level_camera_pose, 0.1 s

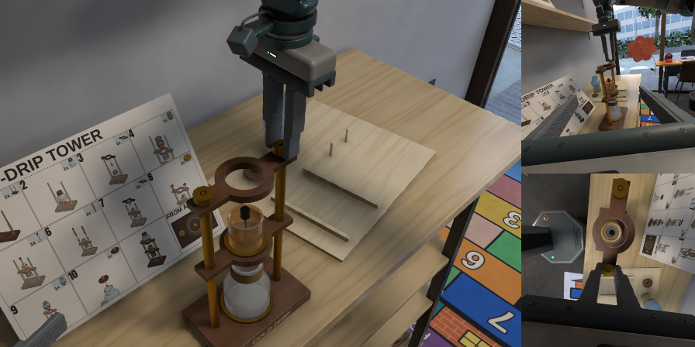R 34 471 594, 0 100 0, -67 0 74, 25. L -155 499 278, 46 10 88, 89 0 -46, 128. Camera 1611, 0 67 75, 100 -1 0
R508618398500600500433500574025 L461625320546510588589500454128

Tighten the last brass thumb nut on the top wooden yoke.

R508618398500600500487500599000
